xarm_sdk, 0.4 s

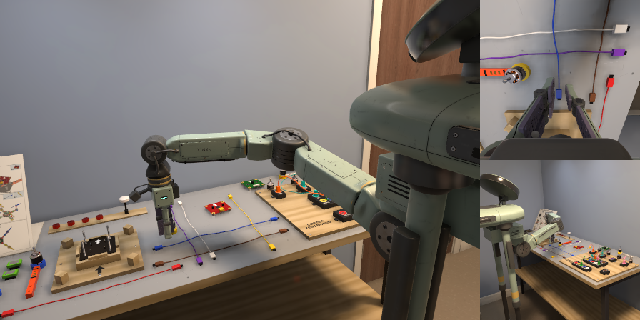R 693 404 56, -1 -1 -100, -100 1 1, 19. Base. Camera -175 512 539, 88 -35 -31, -39 -92 -5
arm.set_servo_cartesian([693.5, 404.0, 55.6, 179.4, -0.6, -90.7])
arm.set_gripper_position(136)
base.move(0.0, 0.0, 0.0)

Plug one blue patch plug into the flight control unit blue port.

arm.set_servo_cartesian([696.3, 407.5, 53.4, 179.8, 0.0, -90.7])
base.move(-0.1, -0.2, 0.0)
